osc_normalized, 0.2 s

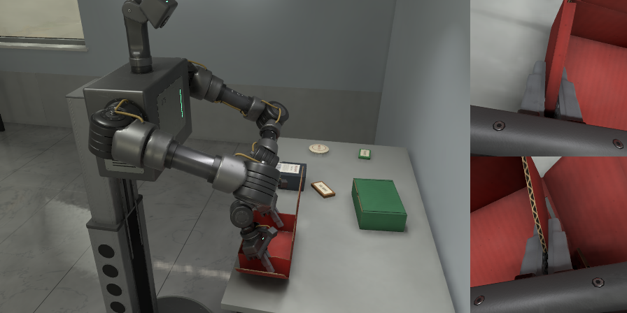R 457 -105 22, 47 -11 -87, -21 -98 1, 2. L 461 117 39, 50 0 -86, -1 -100 0, 9. Base. Camera 566 -1096 935, -19 87 -46, 98 21 -2

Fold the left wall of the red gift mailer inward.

[0.000, 0.000, 0.000, 0.000, 0.000, 0.000, 0.99, 0.001, 0.000, -0.002, -0.003, 0.005, 0.001, 0.92, 0.000, 0.000, 0.000]
